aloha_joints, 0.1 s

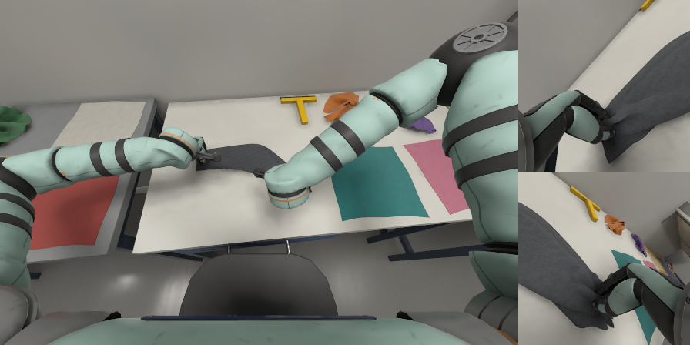R joints 108 35 -111 129 -151 113 -50, 380 -116 836, 2 -1 -100, 70 -72 2, 6, tips 12 30 104, 18 48 105, 4 50 106. L joints 62 60 -64 125 65 -102 121, 481 180 836, 0 0 -100, -99 -17 0, 6, tips 12 -29 105, 18 -48 105, 3 -48 105. Torso joints 202. Base. Head 0 50. Camera 159 1 1305, 50 0 -87, 0 -100 0
[1.077, 1.052, -1.123, 2.179, 1.136, -1.782, 2.104, 0.08, 0.012, -0.029, 0.105, 0.018, -0.048, 0.105, 0.003, -0.048, 0.105, 1.887, 0.606, -1.940, 2.258, -2.638, 1.972, -0.875, 0.08, 0.012, 0.030, 0.104, 0.018, 0.048, 0.105, 0.004, 0.050, 0.106, 0.202, 0.000, 0.000, 0.000, -0.001, 0.873]

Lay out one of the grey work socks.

[1.076, 1.052, -1.123, 2.177, 1.136, -1.781, 2.102, 0.18, 0.012, -0.025, 0.105, 0.017, -0.051, 0.105, 0.003, -0.052, 0.106, 1.886, 0.604, -1.941, 2.254, -2.635, 1.972, -0.879, 0.21, 0.011, 0.023, 0.105, 0.018, 0.050, 0.105, 0.005, 0.054, 0.105, 0.201, 0.000, 0.000, 0.000, 0.000, 0.873]
